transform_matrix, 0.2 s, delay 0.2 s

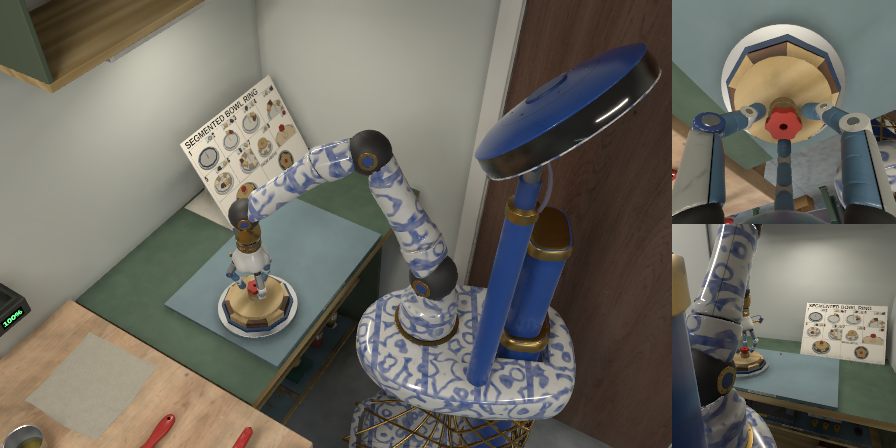R 498 -30 106, 0 0 -100, -100 -5 0, 48, tips 0 -32 146, 27 16 146, -28 16 146. Base. Camera 161 1000 1380, 9 -70 -70, -99 -12 -1
matrix: 0.050 -0.999 -0.002 0.498 -0.999 -0.050 -0.003 -0.030 0.003 0.002 -1.000 0.106; gripper: 0.048; thumb: 0.000 -0.032 0.146; index: 0.027 0.016 0.146; middle: -0.028 0.016 0.146
base: 0.000 0.000 0.000

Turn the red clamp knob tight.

matrix: 0.054 -0.999 -0.002 0.498 -0.999 -0.054 -0.003 -0.029 0.003 0.002 -1.000 0.106; gripper: 0.042; thumb: 0.000 -0.028 0.146; index: 0.024 0.014 0.146; middle: -0.025 0.014 0.146
